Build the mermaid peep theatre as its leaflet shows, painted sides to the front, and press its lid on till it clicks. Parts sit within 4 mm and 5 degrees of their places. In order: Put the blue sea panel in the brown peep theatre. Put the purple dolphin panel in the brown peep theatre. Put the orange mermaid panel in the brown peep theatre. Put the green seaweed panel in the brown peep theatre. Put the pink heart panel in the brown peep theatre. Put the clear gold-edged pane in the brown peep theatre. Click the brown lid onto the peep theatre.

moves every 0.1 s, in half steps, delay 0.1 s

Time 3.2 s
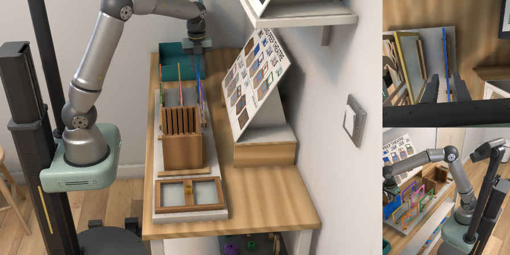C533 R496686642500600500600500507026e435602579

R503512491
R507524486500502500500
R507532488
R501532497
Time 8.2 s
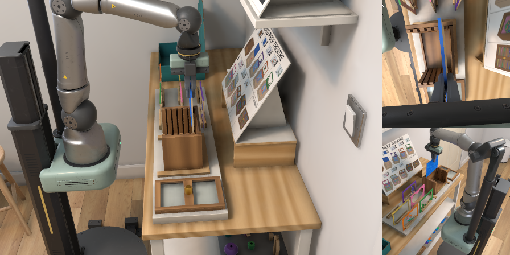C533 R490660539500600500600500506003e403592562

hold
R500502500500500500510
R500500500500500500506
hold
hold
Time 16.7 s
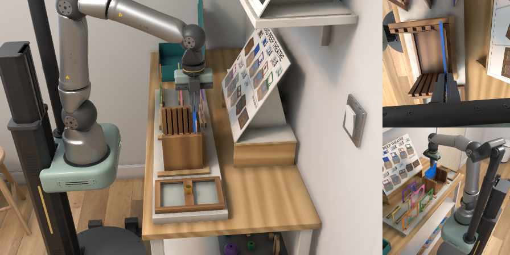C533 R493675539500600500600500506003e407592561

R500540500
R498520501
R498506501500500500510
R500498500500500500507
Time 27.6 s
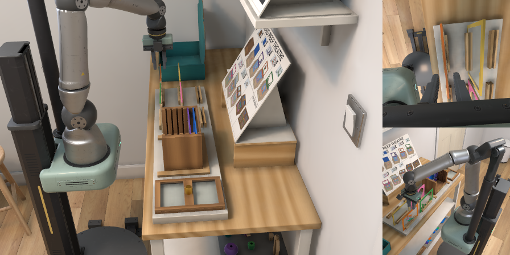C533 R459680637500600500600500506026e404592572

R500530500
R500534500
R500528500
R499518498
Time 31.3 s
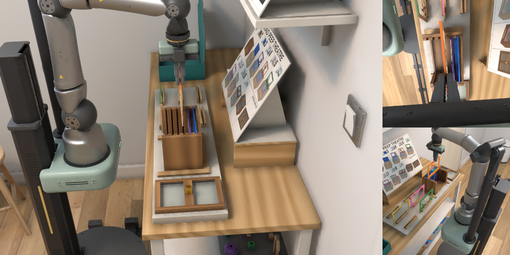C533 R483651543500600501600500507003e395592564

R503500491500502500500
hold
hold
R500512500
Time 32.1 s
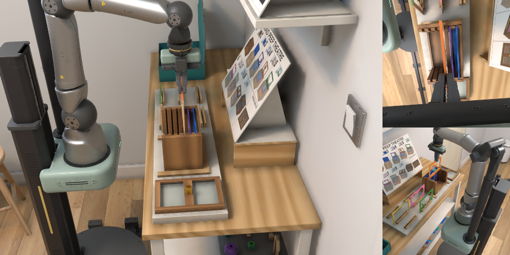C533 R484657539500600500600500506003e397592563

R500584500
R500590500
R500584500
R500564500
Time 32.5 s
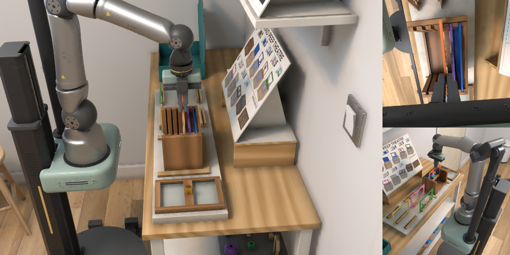C533 R484674539500600500600500506003e400592563

R500542500
R500520500
R500506500499500498510
R500500500499500498507
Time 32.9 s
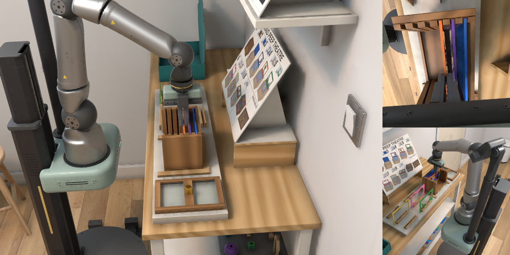C533 R484684539500600500600500506003e403592562

hold
hold
hold
hold
R500474500
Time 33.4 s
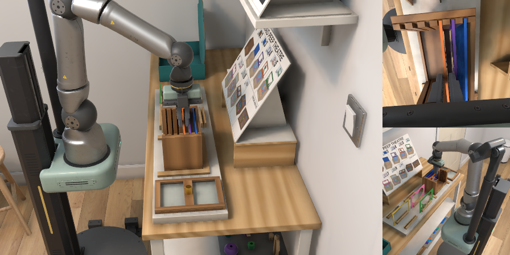C533 R484685539501600500600499506010e403592562

R499450506
R489450524
R482464545
R474486570
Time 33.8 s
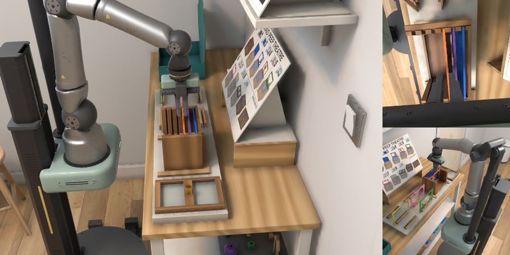C533 R482676542501600500600499506010e399592563

R466504587501500502516
R462512595
R462514595
R462512595
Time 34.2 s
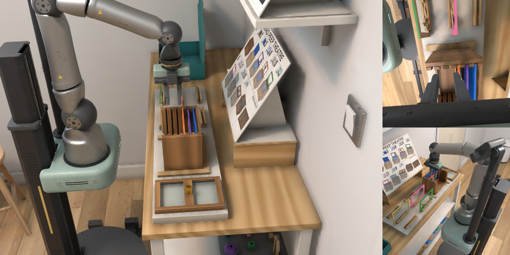C533 R475676561500600500600500506026e389592566

R463512594e468504514
R465512595
R464512591
R469510576
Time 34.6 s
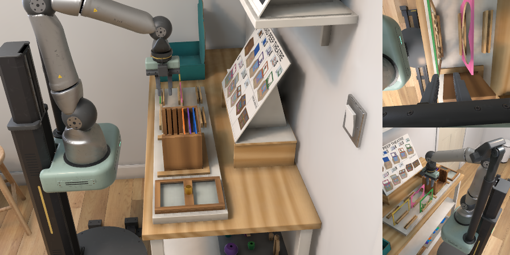C533 R466679582500600500600500506026e382593568

R478508558
R489504531
hold
hold
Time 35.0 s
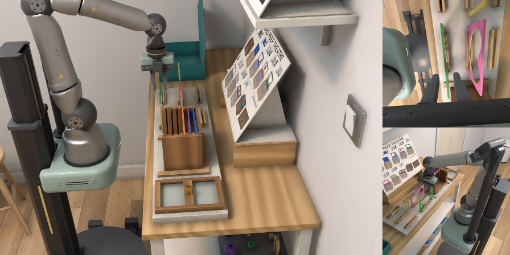C533 R462680593500600500600500506026e379593568

hold
R500514500
R500530500
R500534500
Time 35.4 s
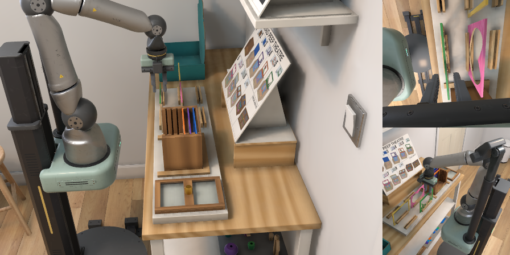C533 R462683592500600500600500506026e380593568

R500528500
R500516500
hold
hold
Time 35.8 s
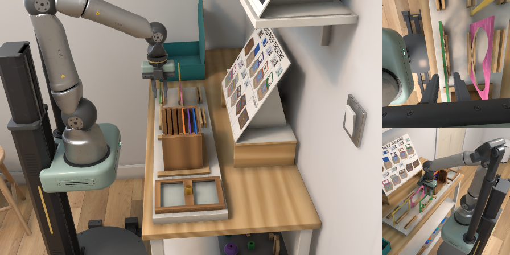C533 R462688592500600500600500506026e383593568

R500500500500500500474
hold
hold
hold
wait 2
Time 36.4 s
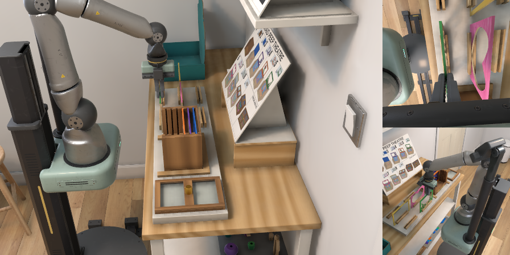C533 R462688592500600500600500506003e383593568

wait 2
R502476499
R502446499
R500422500
R500408500
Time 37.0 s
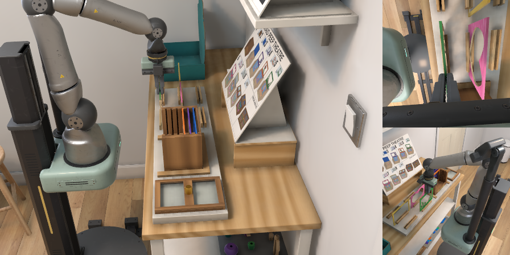C533 R462682592500600500600500506003e380593568

R500400500
R501400494
R507410478
R515424457
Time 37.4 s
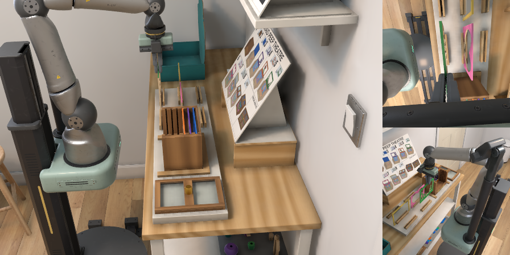C533 R462660592500600500600500506003e375594568

R521452431
R528480412
R530498404
R530506404
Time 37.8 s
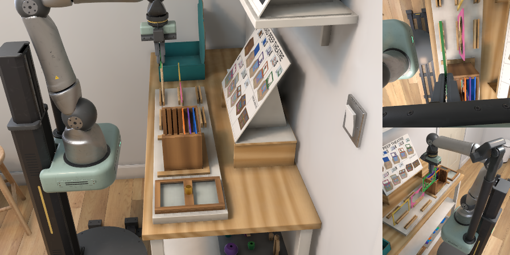C533 R467649578500600501600500506003e377594567

R530508404
R530508404
R530506404
R529506409
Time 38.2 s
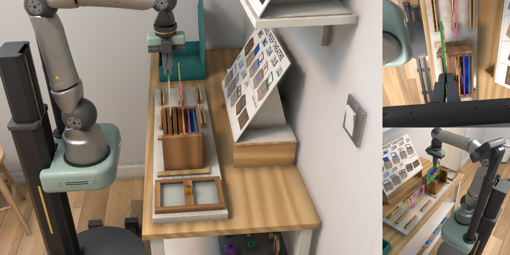C533 R474650556500600501600500506003e384592566

R524506424
R518506443
R509502470
R503500491
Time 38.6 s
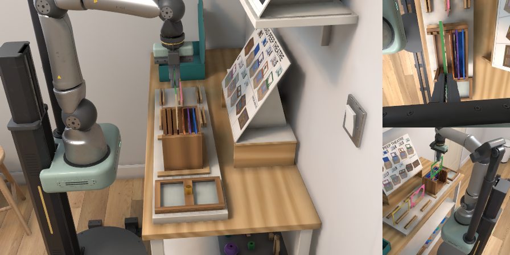C533 R479651539500600501600500506003e392592564

hold
hold
R499514503
R499528503
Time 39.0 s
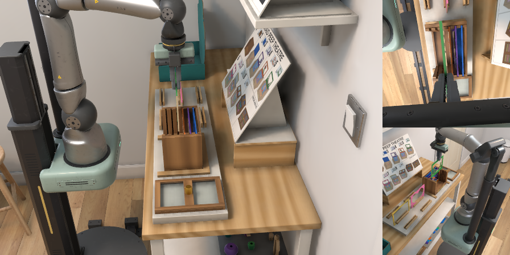C533 R480652538500600500600500506003e393592564

R498536501
R500544500
R500566500
R500584500
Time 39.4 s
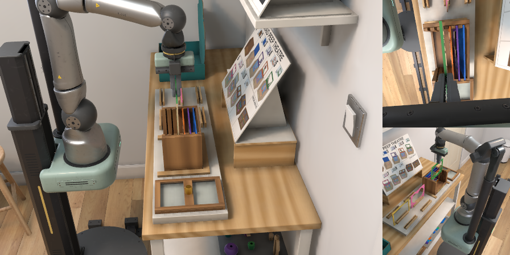C533 R479659538500600500600500506003e393592563

R500590500
R500586500
R500566500
R500542500
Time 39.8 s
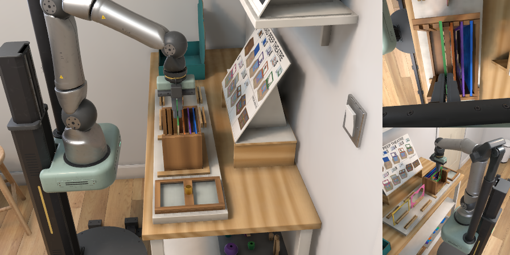C533 R479679538500600500600500506003e397592563

R500520500
R500506500500500500510
R500500500500500500507
hold
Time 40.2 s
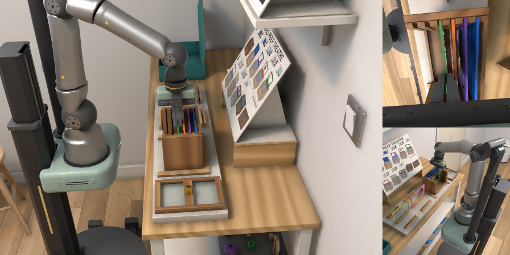C533 R479685538500600500600500506011e399592562

hold
hold
hold
R501476502
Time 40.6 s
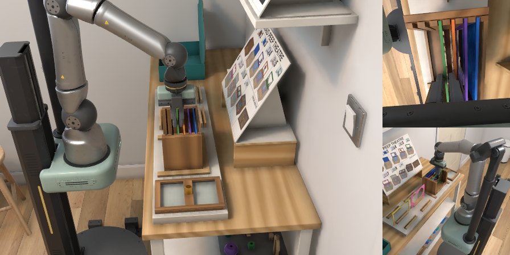C533 R479684538500600500600500506010e399592562

R501452504
R500450522
R503464544
R503484570
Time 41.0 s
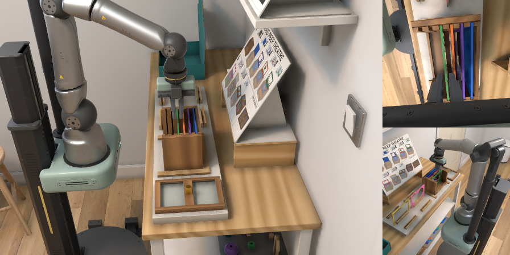C533 R479677540500600500600500506010e396592563

R503504589500500500516
R503512596
R503514599
R503514599
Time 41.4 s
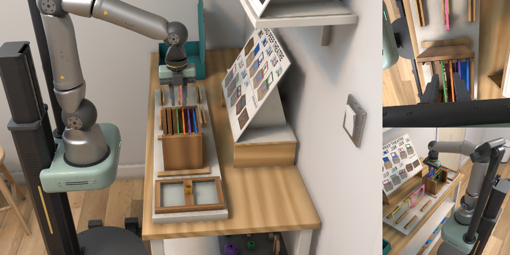C533 R480676559500600500600500506026e393592564

R504512598
R504512598
R504512593
R503510577
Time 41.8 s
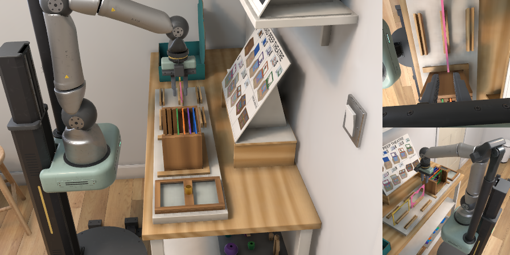C533 R480679581500600500600500506026e396592566

R501508557
R501504531
hold
hold
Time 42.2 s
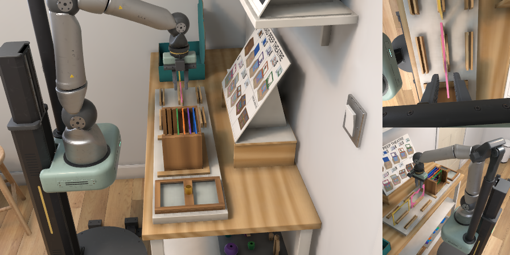C533 R481680594500600500600500506026e400592567

hold
R500514500
R500530500
R500534500
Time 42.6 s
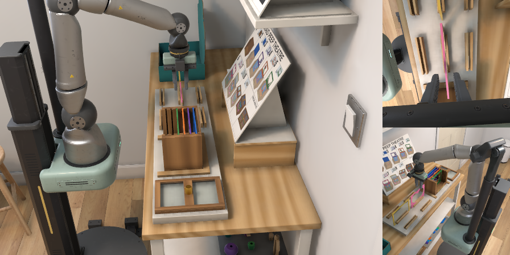C533 R481682593500600500600500506026e400592567

R499530498
R500518500
R500506500
hold
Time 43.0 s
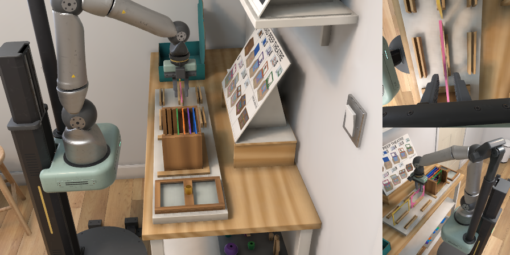C533 R481688593500600500600500506026e402592567

R500500500500500500474
hold
hold
hold
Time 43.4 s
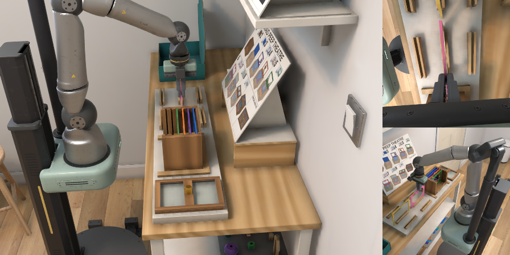C533 R481688593500600500600500506003e402592567

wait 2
R500474500
R500446500
R500424500
R502408499
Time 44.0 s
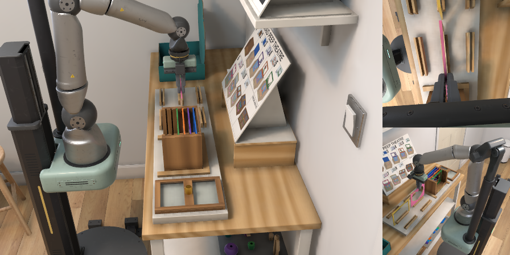C533 R481682593500600500600500506003e400592567

R499402498
R499402496
R498410479
R495424456
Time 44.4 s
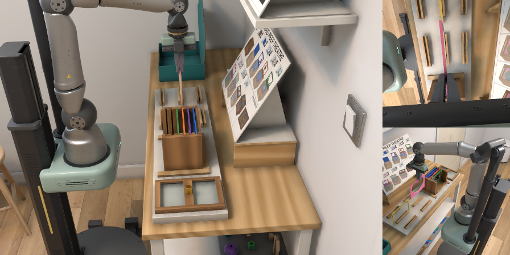C533 R481661593500600500600500506003e395592566

R492452429e476500504
R491480410
R489498404
R488504402
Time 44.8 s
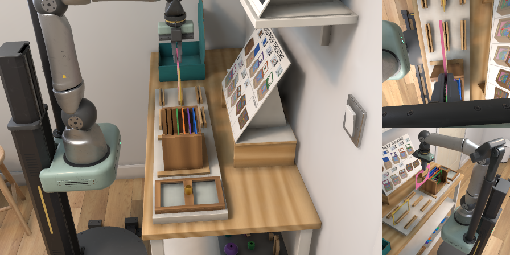C533 R479649579500600500600500506003e390592566

R487506401
R489508400
R488508402498500501500
R489506407
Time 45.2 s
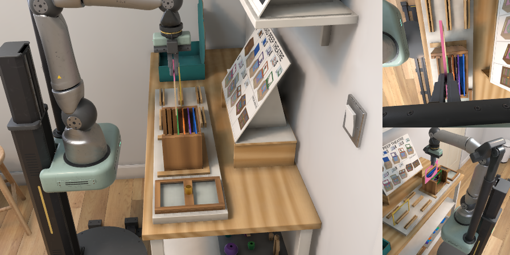C533 R477651556500600501600500506003e387592565

R492504422
R493504442
R496502469
hold
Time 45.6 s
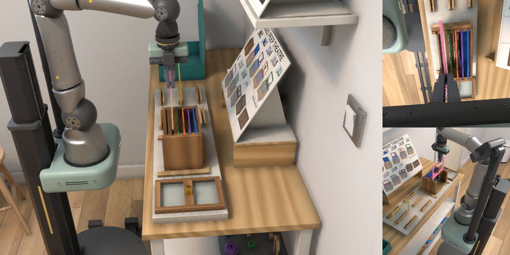C533 R475652539500600500600500506003e388592564

hold
hold
hold
R500514500
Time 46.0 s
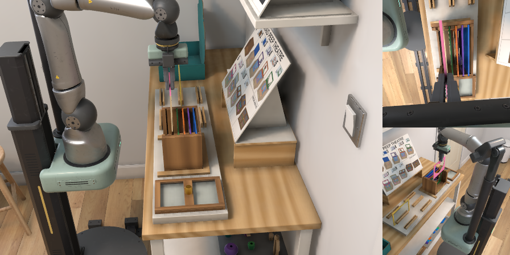C533 R475652538500600500600500506003e389592564

R500528500
R500538500
R500546500
R500564500
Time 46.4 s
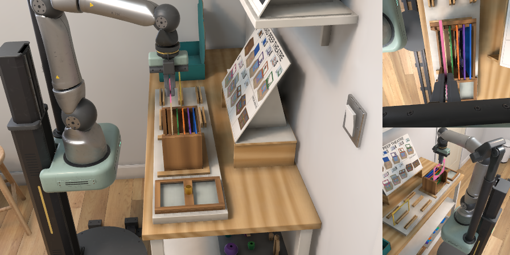C533 R475658538500600500600500506003e389592564

R500584500
R500590500
R500584500
R500566500
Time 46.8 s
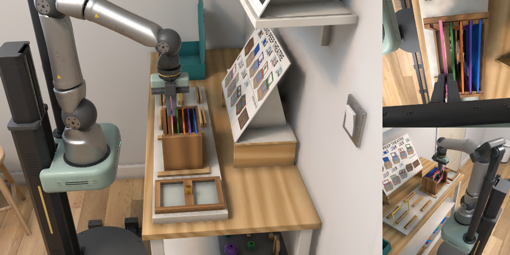C533 R475677538499600500600501506003e392592564

R501542502
R501520502
R500506500500500500510
R502500499499500498506
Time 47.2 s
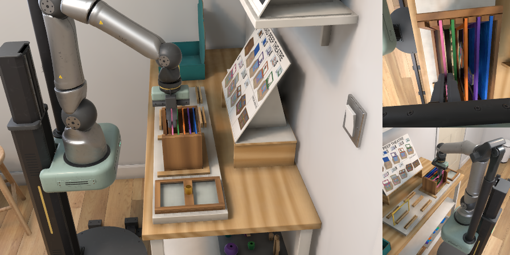C533 R475685538499600500600501506003e395592563

hold
R500500500
hold
hold
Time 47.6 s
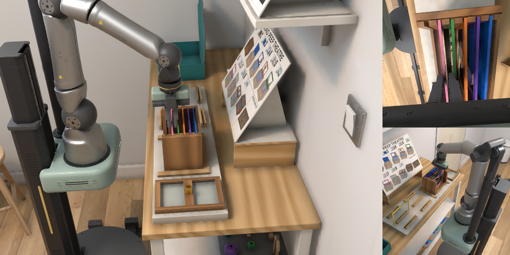C533 R475685538500600499600500506008e395592563

hold
R500476500
R501452504
R501448523
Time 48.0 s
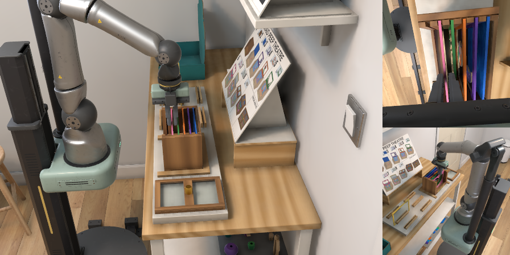C533 R475681538500600499600500506008e394592563

R501458545
R503480570
R504498590501500502517
R506506599
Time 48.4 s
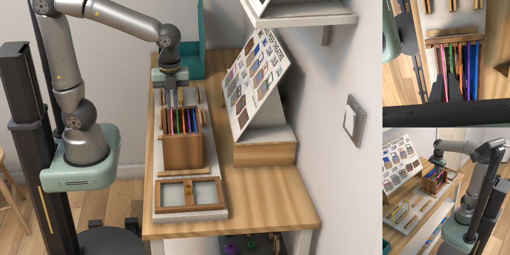C533 R475674550500600499600500506008e389592564

R504508600
R504508600502500499500
R504508600
R504508598
